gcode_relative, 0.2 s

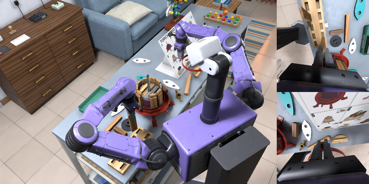R 640 -299 181, 0 0 -100, 43 -90 0, 11. L 372 198 220, 0 0 -100, 100 8 0, 10. Base. Camera -360 457 1206, 63 -27 -73, -49 -87 -10

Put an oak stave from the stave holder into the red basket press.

T1 G91 G1 X0.0 Y0.0 Z0.0 A0.0 B0.0 C0.0 S0.0
T2 G91 G1 X22.4 Y-35.9 Z8.9 A0.1 B0.0 C-13.5 S0.0
